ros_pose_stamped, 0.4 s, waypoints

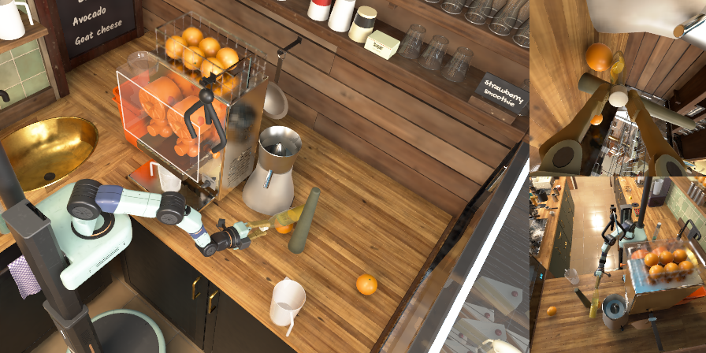R 459 -327 1022, 91 -32 -25, 25 -5 97, 25. Camera -301 -710 2264, 57 32 -76, 61 -78 13
pose: {position: {x: 0.4586, y: -0.3271, z: 1.0221}, orientation: {x: 0.637, y: 0.470, z: 0.346, w: 0.504}}
gripper: {position: 0.0252}

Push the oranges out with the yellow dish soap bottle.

pose: {position: {x: 0.3290, y: -0.2728, z: 1.0418}, orientation: {x: 0.641, y: 0.474, z: 0.343, w: 0.497}}
gripper: {position: 0.0000}
